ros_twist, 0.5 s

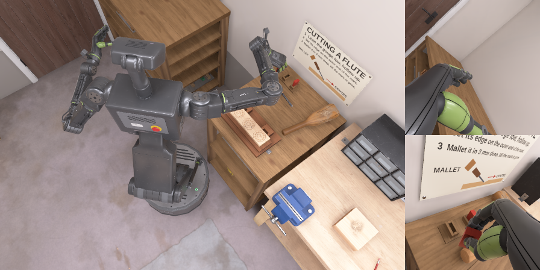R 490 -558 988, 19 -16 -97, -17 -98 13, 7, tips 15 38 123, 22 60 125, 6 60 126, -13 54 122, -28 56 109. L 458 343 1097, 71 -71 5, -70 -71 -10, 96, tips 15 12 123, 21 -106 124, 4 -106 125, -13 -107 122, -28 -104 102. Base. Camera -564 -366 2278, 41 10 -91, 18 -98 -2

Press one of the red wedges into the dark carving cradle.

right_twist: {linear: {x: -0.035, y: 0.114, z: 0.010}, angular: {x: 0.00, y: 0.15, z: 0.88}}
right_gripper: {position: 0.000}
right_thumb: {thumb_x: 0.007, thumb_y: -0.003, thumb_z: 0.004}
right_index: {index_x: 0.000, index_y: 0.009, index_z: 0.007}
right_middle: {middle_x: 0.001, middle_y: -0.005, middle_z: -0.002}
right_ring: {ring_x: 0.003, ring_y: -0.019, ring_z: -0.008}
right_little: {little_x: 0.000, little_y: 0.000, little_z: 0.000}
left_twist: {linear: {x: 0.000, y: 0.000, z: 0.000}, angular: {x: 0.00, y: 0.00, z: 0.00}}
left_gripper: {position: 0.096}
left_thumb: {thumb_x: 0.000, thumb_y: 0.000, thumb_z: 0.000}
left_index: {index_x: 0.000, index_y: 0.000, index_z: 0.000}
left_middle: {middle_x: 0.000, middle_y: 0.000, middle_z: 0.000}
left_ring: {ring_x: 0.000, ring_y: 0.000, ring_z: 0.000}
left_little: {little_x: 0.000, little_y: 0.000, little_z: 0.000}
cmd_vel: {linear: {x: 0.000, y: 0.000}, angular: {z: 0.000}}
